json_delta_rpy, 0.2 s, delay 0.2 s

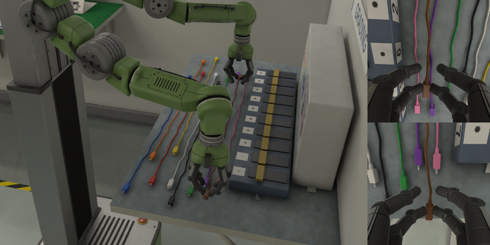R 478 -277 52, 0 -1 -100, 100 2 0, 22, tips 19 -19 147, 18 19 147, -18 12 145, -18 -10 144. L 472 355 53, 1 1 -100, -100 0 -1, 23, tips 19 20 147, 18 -20 147, -18 -14 146, -18 7 146. Base. Camera 602 -1124 816, -19 81 -55, 97 24 2

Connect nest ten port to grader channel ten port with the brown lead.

{"right": {"position": {"x": 0.8, "y": 2.5, "z": 33.8}}, "left": {"position": {"x": -0.3, "y": -3.0, "z": 33.6}, "grip": 0.19}}
